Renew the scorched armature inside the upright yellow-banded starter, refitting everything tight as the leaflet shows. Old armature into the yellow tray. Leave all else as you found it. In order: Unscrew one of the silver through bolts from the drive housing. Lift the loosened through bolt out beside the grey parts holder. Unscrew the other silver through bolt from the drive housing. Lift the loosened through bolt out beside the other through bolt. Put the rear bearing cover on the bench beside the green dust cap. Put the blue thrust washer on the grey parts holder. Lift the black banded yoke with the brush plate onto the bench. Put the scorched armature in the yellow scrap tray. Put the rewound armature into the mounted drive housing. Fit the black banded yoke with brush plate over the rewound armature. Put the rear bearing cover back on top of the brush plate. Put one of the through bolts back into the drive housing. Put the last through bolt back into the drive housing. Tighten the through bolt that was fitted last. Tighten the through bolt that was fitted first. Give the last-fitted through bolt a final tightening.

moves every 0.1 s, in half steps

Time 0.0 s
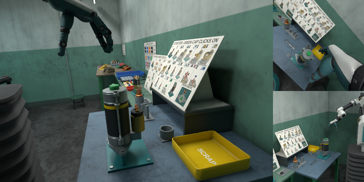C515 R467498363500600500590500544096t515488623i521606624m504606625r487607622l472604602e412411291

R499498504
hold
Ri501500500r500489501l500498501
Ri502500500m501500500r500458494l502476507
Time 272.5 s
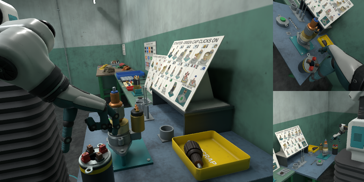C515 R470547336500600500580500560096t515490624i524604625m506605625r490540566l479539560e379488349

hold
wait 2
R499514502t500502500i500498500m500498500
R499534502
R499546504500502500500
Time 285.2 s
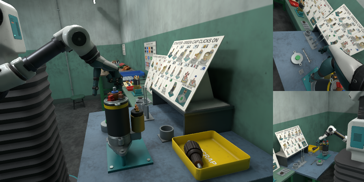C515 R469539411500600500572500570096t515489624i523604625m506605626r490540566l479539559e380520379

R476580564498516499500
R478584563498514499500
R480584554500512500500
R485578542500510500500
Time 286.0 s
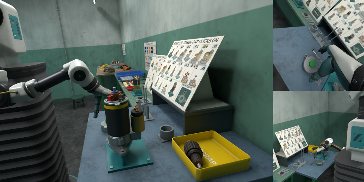C515 R463567426500600500580500560096t515489624i523604625m506605626r490540566l479539559e368534405

hold
hold
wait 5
R502498501
hold
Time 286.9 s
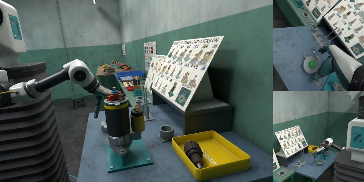C515 R463567426500600500580500560096t515489624i523604625m506605626r490540566l479539559e368534405

hold
hold
R496518502t500502501i500497501
R494538500t500509502i500494502m500496500r500500499l500501499
R493552499500502500500t500504501i500497501m500499500r500499500l500501500
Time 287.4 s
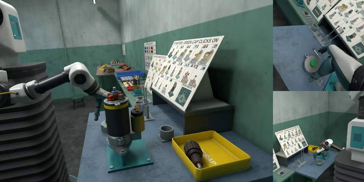C515 R463571426500600500580500560095t515492624i523601626m506604626r490540566l479539559e367534405

R497550500t500499500i500501500m500499500r500500501l500500501
R497548500r500500501
R499540502
R499522502
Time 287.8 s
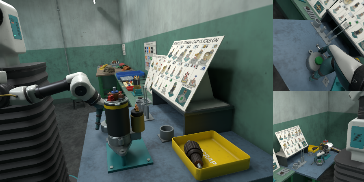C515 R463581426500600500581500559096t515492624i523602625m506603626r490540566l479539560e365535407

hold
R499498502
hold
Rt500506501i500497500m500496500
hold
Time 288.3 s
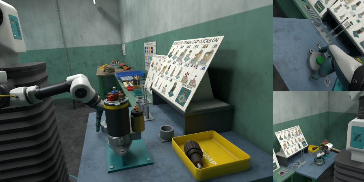C515 R463583426500600500581500559091t515495625i523600626m506601626r490540566l479539560e365535407

Rt500505500i500497500m500496500
Rt500503500i500496500m500496500
Rm500496500
Rt500503500i500497500m500496500
Ri500497500m500496500
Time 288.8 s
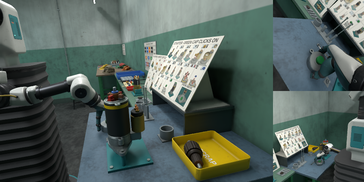C515 R463583426500600500581500559081t515499625i523595626m506595626r490540566l479539560e365535407

Rt500502500i500497500m500496500
Rt500503500i501497500m500495500
Ri501497500m500495500
Ri500497500m500495500
Rt500498500i500497500m500501500
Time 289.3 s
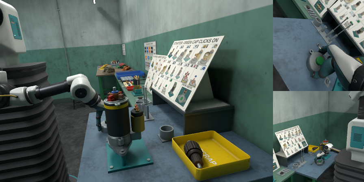C515 R463583426500600500581500559073t515502625i524591626m506590626r490540566l479539560e365535407

Ri500496500
Rt500503500i499500500m500498499l500500499
Rt500510500i499497500m500494499r500500498l500500498
Rt500517500i499494500m500491499r500500497l501500497
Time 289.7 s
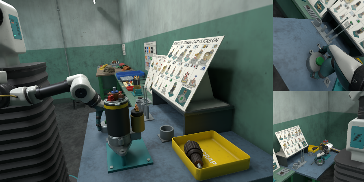C515 R463583426500600500581500559073t515502625i523590626m506589625r490540566l479539560e365535407

R500494503t500517500i500491500m500491499r500500497
R500484503t500517500i500490500m500490499r500500497l501501497
R500470503r500500497
R499456502r500500497l500500498
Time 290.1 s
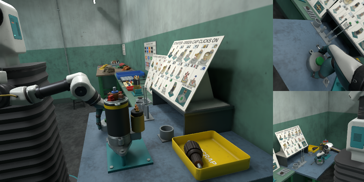C515 R463580426500600500581500559070t515503625i524588626m506588625r490540562l479540555e365535407

R499442502t501518500r500500497l500500498
R500422500
R501406496r500501497l500501498
R505396485
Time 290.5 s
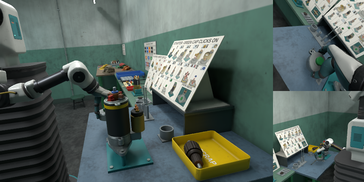C515 R463565425500600500581500559070t515503625i524588626m506588625r491540559l479540553e367534404

R508396475
R514400462r499501499l500501499
R519404450
R519408445
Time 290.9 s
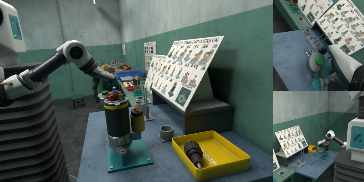C515 R465547419500600500581500559070t515503625i524588626m506588625r490541557l478541552e375528390

R519408445r500501499l500500499
R520408446
R520410443
R522424437500502500500
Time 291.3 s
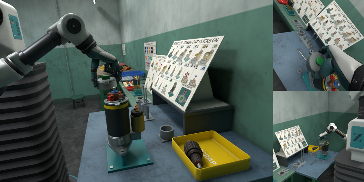C515 R470527405500600500581500559070t515503625i524588626m506588625r490542556l478541551e383513371

R526438430
R527456423
R528474419
R528488419
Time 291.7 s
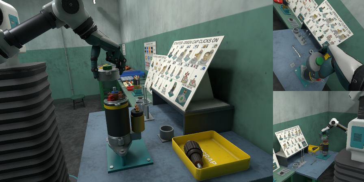C515 R475518391500600500581500559070t515503625i524588626m506588625r490542556l478541551e385499358

R527496426
R519510445
R511524469
R502532489
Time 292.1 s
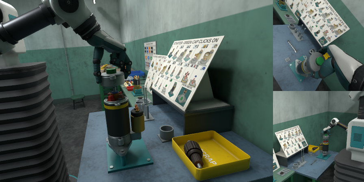C515 R481520376500600500581500559070t515503625i524588626m506588625r490542556l478541551e386495357

R500532497
R499518502
R497504503
R497496503
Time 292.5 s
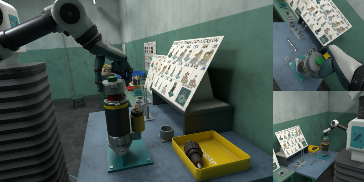C515 R481525376500600500581500559070t515503625i524588626m506588625r490542556l478541551e385497357

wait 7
R497494503
hold
hold
hold
R500498503
R503500505
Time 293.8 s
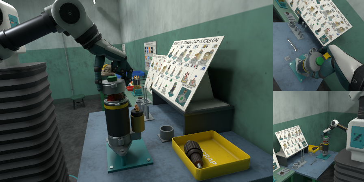C515 R481525376500600500581500558070t515503625i524588626m506588625r490542556l478541551e385497358

R505502507
R502506504
R499506504
R497506503
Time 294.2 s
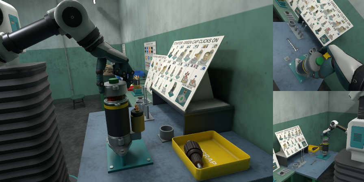C515 R482527377500600500581500558070t515503625i524588626m506588625r490542556l478541551e386499359

R497506503
R497508500
R499508502
R499508502
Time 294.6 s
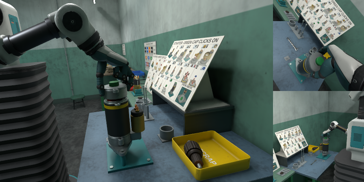C515 R482530377500600500581500558070t515503625i524588626m506588625r490542556l478541551e386500360

R497506503
R497506503
R497502503
R499500502
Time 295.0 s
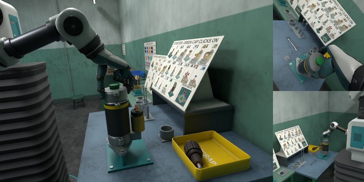C515 R482532377500600500581500558070t515503625i524588626m506588625r490542556l478541551e385501360

R499500502
R499500502
R497500503
R497502503
R499496502
hold
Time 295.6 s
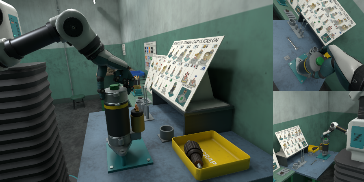C515 R482532377500600500581500558070t515503625i524588625m506588625r490542556l478541551e385501361

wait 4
Rt501511500i500495500m500495500
Rt500502500i500499500m500499500
R497496503t500498500i500502500m500502500
Rt500496500i500504500m500504500
Rt500493500i500509500m500510500r500499501l500499501
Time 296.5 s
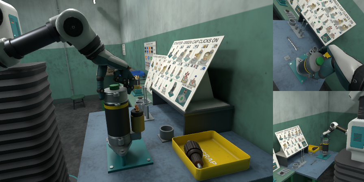C515 R482532377500600500581500558075t515500625i524591625m506590625r490542556l478541551e385501360

Rt500493500i500509500m500510500r500497503l501498503
Rt500497500r500499506l501498505
Rm500502500r500499505
hold
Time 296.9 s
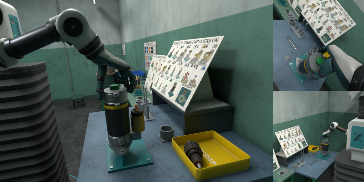C515 R481532377500600500581500558090t515495625i524600625m506599625r490540562l479539556e385501360

R499496502r500500502l500500502
R499486502r500500502
R499466502r500500502l500500502
R500448506r500500502
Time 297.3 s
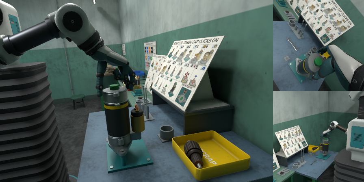C515 R482528377500600500581500558090t515495625i524600625m506599625r490540564l478539558e386500360

R503440515r500500502l500500502
R511446536
R523470568
R534494595l501500500
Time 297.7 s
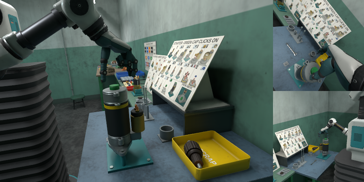C515 R485520386500600500581500558090t515495625i524600625m506599625r490540566l478539559e392502366

R539504605
R540510606500498500500
R537516604500496500500
R536520599498496499500
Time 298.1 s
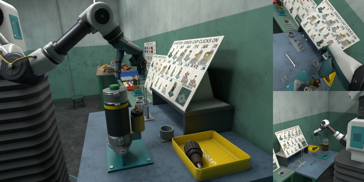C515 R493523406500600500580500560090t515495625i524600625m506599625r490540566l479539559e404510391

R534526598498494499500
R536530599498494499500
R536530599500494500500
R536530599500494500500
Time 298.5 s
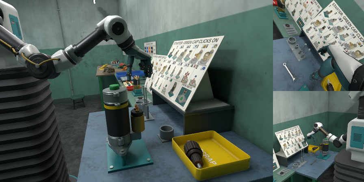C515 R502530429499600500577501563090t515495625i524600625m506599625r490540566l479539559e411510412

R534530593500494497500
R529528586500494497500
R522520566
R513510543
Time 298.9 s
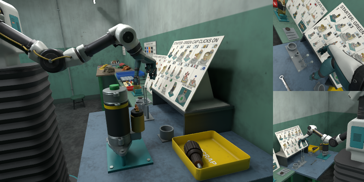C515 R508536445500600500575500566090t515495625i524600625m506599625r490540566l479539559e415506426

R504504520
hold
R497498500500498500500
hold
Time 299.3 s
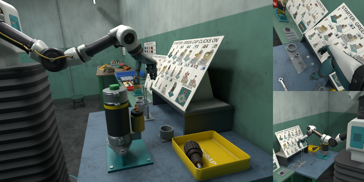C515 R509537446500600500575500567090t515495625i524600625m506599625r490540566l479539559e415505428

hold
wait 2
R497500500t500509500i500491500m500490500
R497504500t500511500i500488500m500488500
R497506500t500510500i500489500m500488500
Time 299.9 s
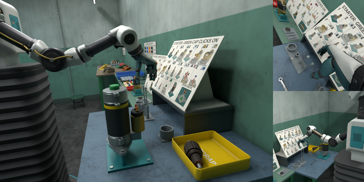C515 R509537446500600500575500567079t515500625i524594626m506594625r490540566l479539559e415505428

R496506502t500510500i500489500m500488500
R496506502t500510500i500489500m500488500
R496506502t500509500i500489500m500488500
R497506503t500509500i500488500m500488500
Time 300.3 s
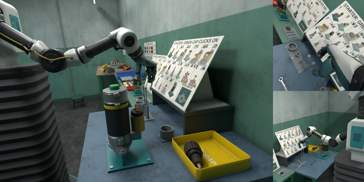C515 R508539446500600500575500567051t515513625i524579626m506578625r490540566l479539559e414506428

R497506503t500509500i500487500m500488500
R497506500t500510500i500494500m500495500
R497506500t500504500
R497508500t500505499i499495499m500496499r500500499
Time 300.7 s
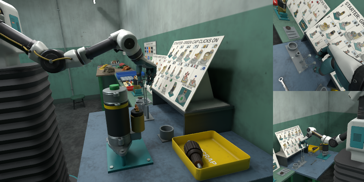C515 R508542446500600500575500566028t515524625i524567626m506567625r490540566l479539559e414506428

R496512502t500505500i500497500m500498500r500501500
R496516502t500506498i499496499m500497499
R497520503t500503500i500501500m501500500r500500501
R499512502i500501500
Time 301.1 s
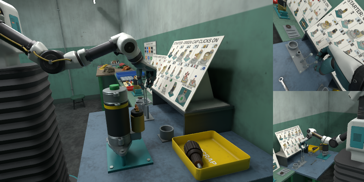C515 R508546446500600500575500567018t515530624i523563625m506564625r490540566l479539559e413507428

Rm500501501
R497496500500502497500
hold
R496498502500500500500
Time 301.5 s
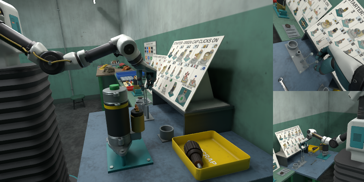C515 R508546446501600500575499566020t515530624i524564625m506565626r490540566l479539559e413508428

hold
hold
Rt500505500i500495500m500494500
hold
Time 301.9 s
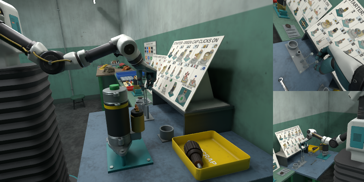C515 R508546446500600500575500566015t515532625i524562625m506562626r490540566l479539559e413508428

Rt500505500i500495500m500494499
Rt500505500i500495500m500494499
Rt500504500i500495500m500494500
Rt500501500
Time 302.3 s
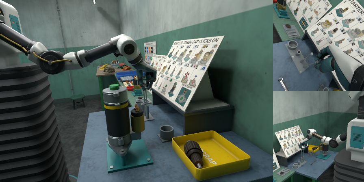C515 R508546446500600500575500566006t515535625i524557626m506555626r490540566l479539559e413508428

Rt500504498i500498499m500500499
Rt501509497i499497499m500499498r500500498l500500499
Rt501513495i499496498m500497497r500500497l500500497
Ri499495498m500496498r500500497
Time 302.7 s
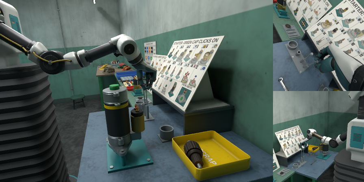C515 R508546446500600500575500566002t516539623i524557626m506554624r490540564l479539557e413508428

R497494503t501510497i498493497m500496498r500500497l501500497
R497480503t500508498r500500497
R497460503m500499500r500500497l501501498
R499434502r500500497l500500498
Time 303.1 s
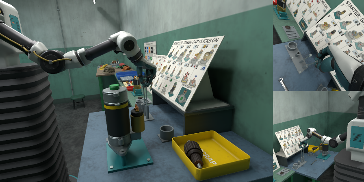C515 R508541446500600500575500566001t515539624i523557625m506553623r490540561l479540554e414507428

R497416500
R496406499t501509497i499493498r500501497l500500498
R494404495
R487410473
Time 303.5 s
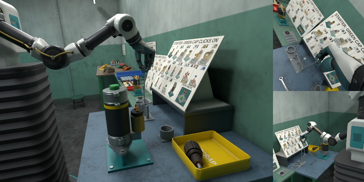C515 R508522445501600500575499566000t515540624i524557626m506553624r491541557l479540552e417503428

R478412449i498492497m500498499r499501499l500501499
R471416433
R468416430
R469416431m500498500r500501499l500501499
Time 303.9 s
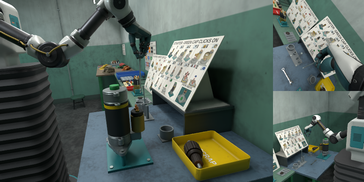C515 R502506431501600500575499566000t515540624i524557625m506553624r490541557l479541552e419501418

R468418433
R465428433
R462436433
R460448433
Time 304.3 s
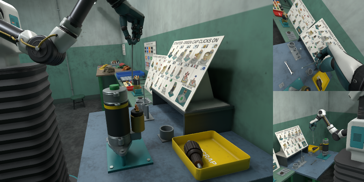C515 R496493418501600500575499566000t516539624i524557625m506553624r490542556l478541551e420496404

R457456437
R454468440
R456476444
R456484446
